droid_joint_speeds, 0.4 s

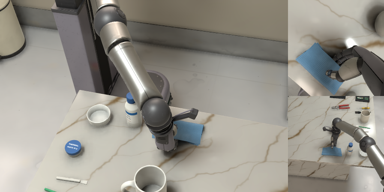R joints 104 66 28 31 -30 -80 41, 411 -551 27, 4 78 -63, 6 -63 -78, 22, tips 12 22 105, 18 57 105, 3 55 105, -11 57 102. Torso joints 664. Camera 586 -1226 995, -23 62 -75, 96 28 -7

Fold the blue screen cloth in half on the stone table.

[0.53, 0.06, -0.33, 0.32, -0.49, 0.33, 0.24, 0.71, 0.000, 0.000, 0.000, 0.000, 0.000, 0.000, 0.000, 0.000, 0.000, 0.000, 0.000, 0.000, 0.000]
